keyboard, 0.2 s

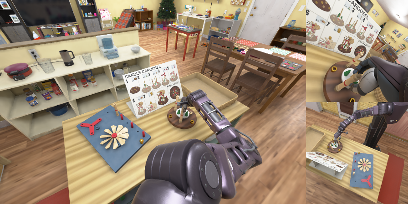R 183 544 534, -2 100 2, -2 -2 100, 23, tips 12 21 104, 21 57 105, 5 57 105, -8 34 55, -18 33 49. Base. Head -66 42. Camera 693, 0 67 74, 100 0 0

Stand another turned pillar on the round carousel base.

> r15 little 0 0 1
